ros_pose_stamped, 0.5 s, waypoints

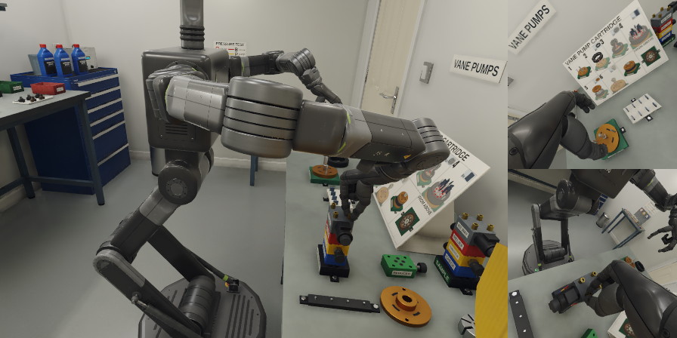R 422 -271 169, 0 0 -100, -53 85 0, 0, tips 14 37 124, 17 55 126, 6 45 63, -10 43 56, -22 42 51. L 414 190 247, 0 0 -100, -100 2 0, 72, tips 15 -3 125, 23 -90 126, 6 -91 126, -10 -40 66, -22 -39 59. Base. Camera 245 -865 530, -7 91 -41, 99 9 4
right_pose: {position: {x: 0.4221, y: -0.2710, z: 0.1692}, orientation: {x: 0.278, y: -0.961, z: 0.000, w: 0.001}}
right_gripper: {position: 0.0000}
right_thumb: {thumb_x: 0.0138, thumb_y: 0.0371, thumb_z: 0.1238}
right_index: {index_x: 0.0170, index_y: 0.0552, index_z: 0.1260}
right_middle: {middle_x: 0.0064, middle_y: 0.0446, middle_z: 0.0632}
right_ring: {ring_x: -0.0104, ring_y: 0.0427, ring_z: 0.0555}
right_little: {little_x: -0.0220, little_y: 0.0418, little_z: 0.0507}
left_pose: {position: {x: 0.4135, y: 0.1897, z: 0.2470}, orientation: {x: -0.701, y: 0.713, z: -0.002, w: 0.001}}
left_gripper: {position: 0.0725}
left_thumb: {thumb_x: 0.0148, thumb_y: -0.0029, thumb_z: 0.1246}
left_index: {index_x: 0.0233, index_y: -0.0903, index_z: 0.1256}
left_middle: {middle_x: 0.0059, middle_y: -0.0905, middle_z: 0.1256}
left_ring: {ring_x: -0.0100, ring_y: -0.0401, ring_z: 0.0659}
left_little: {little_x: -0.0215, little_y: -0.0393, little_z: 0.0591}
base: {forward: 0.0000, left: 0.0000, turn_left: 0.000}

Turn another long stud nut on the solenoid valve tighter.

right_pose: {position: {x: 0.4221, y: -0.2712, z: 0.1693}, orientation: {x: 0.264, y: -0.964, z: -0.001, w: -0.002}}
right_thumb: {thumb_x: 0.0259, thumb_y: 0.0667, thumb_z: 0.1097}
right_index: {index_x: 0.0221, index_y: 0.0247, index_z: 0.1100}
right_middle: {middle_x: 0.0064, middle_y: 0.0446, middle_z: 0.0631}
right_ring: {ring_x: -0.0107, ring_y: 0.0430, ring_z: 0.0551}
right_little: {little_x: -0.0216, little_y: 0.0417, little_z: 0.0507}
left_pose: {position: {x: 0.4134, y: 0.1896, z: 0.2471}, orientation: {x: -0.701, y: 0.713, z: -0.002, w: 0.001}}
left_gripper: {position: 0.0726}
left_thumb: {thumb_x: 0.0149, thumb_y: -0.0023, thumb_z: 0.1245}
left_index: {index_x: 0.0233, index_y: -0.0906, index_z: 0.1256}
left_middle: {middle_x: 0.0059, middle_y: -0.0907, middle_z: 0.1257}
left_ring: {ring_x: -0.0101, ring_y: -0.0400, ring_z: 0.0657}
left_little: {little_x: -0.0210, little_y: -0.0394, little_z: 0.0589}
base: {forward: -0.0001, left: -0.0001, turn_left: -0.001}
